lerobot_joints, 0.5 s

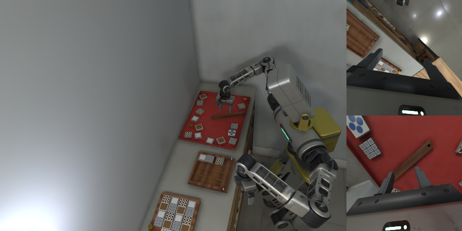R joints 69 108 -83 115 -90 76 -44, 261 -496 71, 0 0 -100, 78 -63 0, 55. L joints 120 50 -92 103 -67 105 -125, 401 221 298, 0 0 -100, 0 100 0, 110. Torso joints 408. Base. Camera 649 830 1466, -2 -71 -71, -97 19 -16
{"right_j1.pos": 69.5, "right_j2.pos": 108.2, "right_j3.pos": -83.0, "right_j4.pos": 115.1, "right_j5.pos": -89.6, "right_j6.pos": 76.0, "right_j7.pos": -43.6, "right_grip.pos": 50, "left_j1.pos": 119.5, "left_j2.pos": 50.1, "left_j3.pos": -92.3, "left_j4.pos": 102.6, "left_j5.pos": -66.5, "left_j6.pos": 105.4, "left_j7.pos": -124.6, "left_grip.pos": 100, "t1.pos": 407.6, "forward.pos": 0.0, "left.pos": 0.0, "turn_left.pos": 0.0}

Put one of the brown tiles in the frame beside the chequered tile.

{"right_j1.pos": 70.3, "right_j2.pos": 113.6, "right_j3.pos": -88.9, "right_j4.pos": 95.8, "right_j5.pos": -83.9, "right_j6.pos": 72.5, "right_j7.pos": -67.0, "right_grip.pos": 50, "left_j1.pos": 119.5, "left_j2.pos": 50.1, "left_j3.pos": -92.3, "left_j4.pos": 102.7, "left_j5.pos": -66.6, "left_j6.pos": 105.4, "left_j7.pos": -124.6, "left_grip.pos": 100, "t1.pos": 407.7, "forward.pos": -0.3, "left.pos": 0.0, "turn_left.pos": 0.0}
